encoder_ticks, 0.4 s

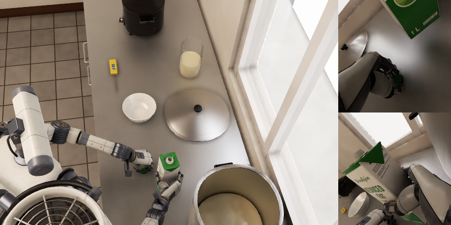R joints -38 61 4 102 -139 -16 -85, 418 -312 170, 59 76 -26, 79 -61 -2, 62, tips 17 10 125, 20 87 125, 3 87 126, -13 87 122, -28 89 109. L joints 48 -9 -85 57 25 -47 40, 434 -180 16, 0 1 -100, -77 64 1, 22, tips 15 -26 125, 21 -66 126, 4 -61 126, -12 -61 122, -28 -65 109. Torso joints 756. Camera -271 -727 1764, 49 30 -82, 57 -82 4
1614,2742,2092,3212,468,1863,1079,62,17,10,125,20,87,125,3,87,126,-13,87,122,-28,89,109,2597,1947,1083,2693,2337,1513,2504,22,15,-26,125,21,-66,126,4,-61,126,-12,-61,122,-28,-65,109,756

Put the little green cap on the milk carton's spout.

1609,2742,2098,3216,469,1866,1078,46,21,57,111,20,57,121,4,70,123,-13,83,122,-28,88,110,2596,1950,1082,2699,2338,1507,2503,5,17,-44,120,20,-58,123,4,-58,123,-12,-59,122,-28,-60,109,756
